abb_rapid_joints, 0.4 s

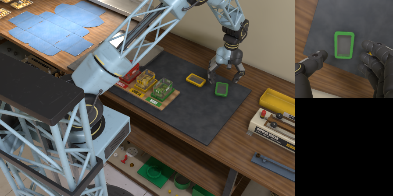R joints 31 48 15 92 -17 42 -116, 738 -259 94, -1 1 -100, -30 95 1, 73, tips 0 -50 176, 30 47 178, 0 47 178, -30 47 178. Torso joints 488. Base. Camera -445 -563 1119, 61 37 -70, 52 -86 0
MoveAbsJ [31.3,48.5,15.1,92.0,-16.7,42.5,-115.9], vmax, fine, tool0;
g_MoveTo 73.3;
Set_thumb [0.0,-49.6,176.3];
Set_index [30.3,47.1,178.2];
Set_middle [0.0,47.1,178.2];
Set_ring [-30.3,47.0,178.3];
Set_torso [487.9];
Set_base [0.0,0.0,0.0];

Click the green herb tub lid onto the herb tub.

MoveAbsJ [31.2,49.2,14.8,92.4,-17.3,40.9,-115.9], vmax, fine, tool0;
g_MoveTo 73.9;
Set_thumb [0.0,-50.0,176.3];
Set_index [30.3,47.5,178.3];
Set_middle [0.0,47.4,178.3];
Set_ring [-30.3,47.4,178.3];
Set_base [0.2,0.0,0.0];
